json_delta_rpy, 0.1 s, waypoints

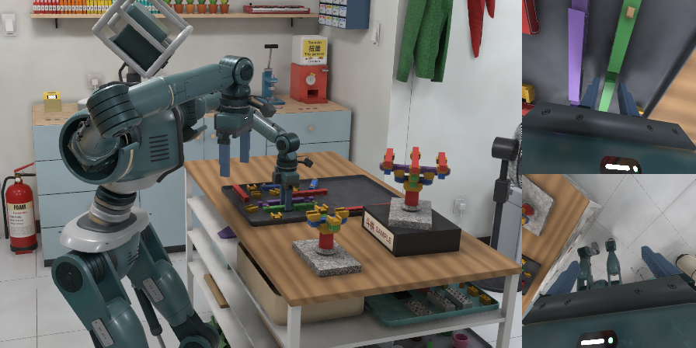R 378 -175 1143, 0 0 -100, 0 -100 0, 110. L 312 459 826, 0 0 -100, 61 -80 0, 33. Base. Camera 885 -1493 1551, -31 91 -29, 95 33 2

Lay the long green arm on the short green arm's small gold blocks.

{"right": {"position": {"x": 0.2, "y": -0.2, "z": 0.6}}, "left": {"position": {"x": 0.2, "y": -0.1, "z": 0.5}, "rotation": {"roll": 0.0, "pitch": 0.1, "yaw": -0.7}, "grip": 0.12}, "base": {"forward": 0.3, "left": 0.0, "turn_left": 0.0}}
